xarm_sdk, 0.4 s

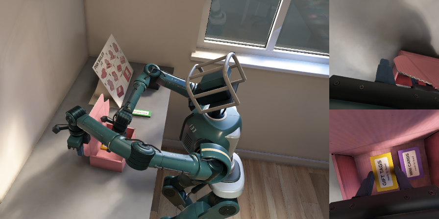R 493 16 910, 31 -3 -95, -11 -99 0, 49. L 585 184 1030, 0 0 -100, -11 -99 0, 0. Base. Camera 245 1042 2031, 1 -77 -64, -99 -8 9
right.set_servo_cartesian([493.5, 15.6, 910.5, -179.8, -18.0, -6.3])
right.set_gripper_position(378)
left.set_servo_cartesian([584.5, 184.4, 1029.6, -179.8, 0.1, -6.3])
left.set_gripper_position(0)
base.move(0.0, 0.0, 0.0)

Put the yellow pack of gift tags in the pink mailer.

right.set_servo_cartesian([493.4, 15.8, 868.9, -179.3, -18.0, -6.5])
right.set_gripper_position(463)
left.set_servo_cartesian([584.3, 184.5, 1029.6, -179.8, 0.1, -6.3])
base.move(0.0, 0.1, 0.0)
